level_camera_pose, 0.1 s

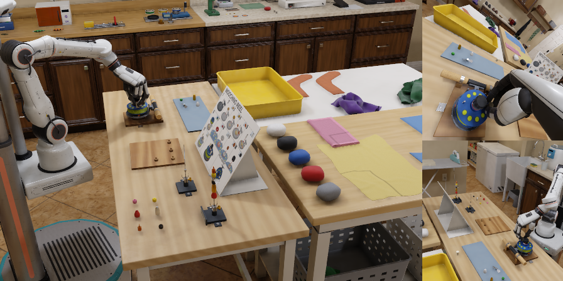R -373 888 2032, 0 100 -2, 99 0 -10, 8, tips 22 52 176, 34 83 178, 9 81 178, -15 61 79, -31 60 72. Base. Camera 999, -1 48 88, 100 2 0
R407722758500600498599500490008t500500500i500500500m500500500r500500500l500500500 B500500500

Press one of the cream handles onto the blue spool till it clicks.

R406723758500600498599500490000t501508498i499496499m500497499r500501500l501500500
